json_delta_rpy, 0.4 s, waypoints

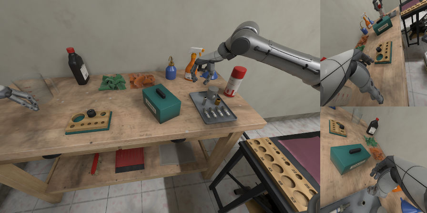R 645 -274 325, 0 0 -100, 71 71 0, 32, tips 15 27 134, 25 75 136, 7 75 136, -11 44 71. L 539 474 303, 1 0 -100, -58 82 -1, 104, tips 9 10 133, 25 -112 135, 6 -113 135, -11 -113 131. Base. Head -8 42. Camera 137 -11 645, 73 -10 -67, -14 -99 0

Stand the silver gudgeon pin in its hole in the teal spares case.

{"right": {"position": {"x": 1.6, "y": -52.3, "z": -59.1}, "rotation": {"roll": -0.1, "pitch": 0.1, "yaw": 0.4}, "thumb": {"thumb_x": -0.2, "thumb_y": 0.2, "thumb_z": 0.1}, "ring": {"ring_x": 0.0, "ring_y": 0.1, "ring_z": -0.4}}, "left": {"position": {"x": 0.0, "y": -0.2, "z": 0.0}, "rotation": {"roll": 0.1, "pitch": 0.0, "yaw": 0.0}, "thumb": {"thumb_x": 0.0, "thumb_y": -0.1, "thumb_z": 0.0}, "middle": {"middle_x": 0.0, "middle_y": 0.1, "middle_z": 0.0}}, "base": {"forward": -0.1, "left": -0.1, "turn_left": 0.0}}
